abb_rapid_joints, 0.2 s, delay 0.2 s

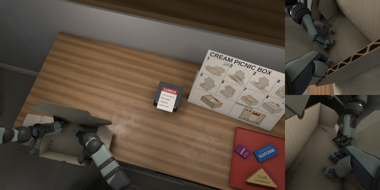R joints 89 22 78 84 40 -6 -98, 516 19 875, 1 1 -100, 30 95 1, 28, tips 13 20 104, 17 60 105, 4 62 105, -10 63 102. L joints 124 12 7 108 -16 13 -75, 529 139 876, 28 16 -95, -50 87 0, 0, tips 11 -31 105, 17 -41 105, 3 -44 104, -11 -44 102. Torso joints 735. Base. Camera 406 -318 1952, 35 11 -93, 30 -95 0
T_ROB_R: MoveAbsJ [88.7,21.6,78.0,84.2,40.3,-5.9,-97.7], vmax, fine, tool0;
T_ROB_R: g_MoveTo 28.4;
T_ROB_R: Set_thumb [12.5,19.9,103.8];
T_ROB_R: Set_index [17.4,59.7,105.0];
T_ROB_R: Set_middle [3.6,62.0,104.8];
T_ROB_R: Set_ring [-10.2,63.0,102.2];
T_ROB_L: MoveAbsJ [124.1,11.5,7.1,107.8,-16.3,13.2,-74.8], vmax, fine, tool0;
T_ROB_L: g_MoveTo 0.0;
T_ROB_L: Set_thumb [10.7,-31.1,105.0];
T_ROB_L: Set_index [16.9,-41.1,105.1];
T_ROB_L: Set_middle [3.4,-43.8,104.1];
T_ROB_L: Set_ring [-10.6,-44.1,101.6];
Set_torso [735.4];
Set_base [0.0,0.0,0.0];

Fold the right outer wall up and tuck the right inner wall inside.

T_ROB_R: MoveAbsJ [94.8,22.4,78.9,86.2,44.1,-10.5,-95.1], vmax, fine, tool0;
T_ROB_R: g_MoveTo 33.9;
T_ROB_R: Set_thumb [12.5,15.6,104.1];
T_ROB_R: Set_index [17.3,63.2,105.2];
T_ROB_R: Set_middle [3.6,63.5,104.8];
T_ROB_R: Set_ring [-10.3,63.9,102.2];
T_ROB_L: MoveAbsJ [121.4,11.6,7.0,106.0,-16.7,13.1,-75.4], vmax, fine, tool0;
T_ROB_L: Set_thumb [19.4,-74.0,76.0];
T_ROB_L: Set_index [14.5,-15.7,90.0];
T_ROB_L: Set_middle [4.4,-34.5,98.0];
T_ROB_L: Set_ring [-9.6,-38.9,99.6];
Set_torso [734.1];
Set_base [0.1,0.0,0.0];
